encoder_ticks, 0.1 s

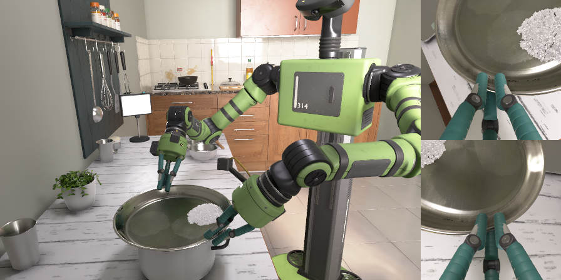R joints 30 37 -19 105 -130 73 -57, 591 -211 137, 62 35 -71, 79 -21 58, 11. L joints 70 24 -70 64 -89 54 -27, 659 31 136, 33 -62 -71, -84 -54 8, 11. Torso joints 686. Camera 1009 345 475, -71 -64 -29, -67 74 -2
2385,2474,1835,3248,567,2880,1400,11,2849,2325,1257,2775,1038,2657,1744,11,686

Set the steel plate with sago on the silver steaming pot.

2386,2475,1833,3241,575,2882,1393,0,2854,2321,1250,2773,1031,2662,1759,0,686
